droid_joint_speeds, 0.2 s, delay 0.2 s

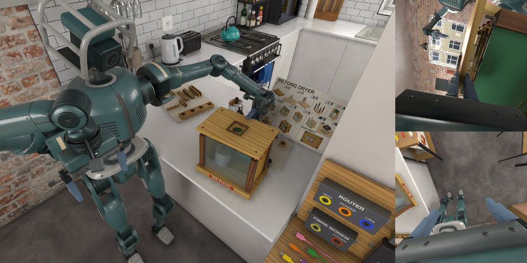R joints 150 46 -118 109 -48 96 -125, 358 -206 439, 0 0 -100, 0 -100 0, 110. L joints 92 82 -123 64 7 104 -29, 374 445 265, 10 -99 -1, 0 1 -100, 11. Torso joints 487. Base. Camera 774 -313 899, -52 56 -65, 73 68 0

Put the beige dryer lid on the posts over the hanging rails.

[0.00, 0.00, 0.00, 0.00, 0.00, 0.00, 0.00, 0.00, -0.09, -0.06, -0.03, -0.07, 0.09, 0.05, -0.08, 1.00, 0.000, 0.000, 0.000, 0.00]
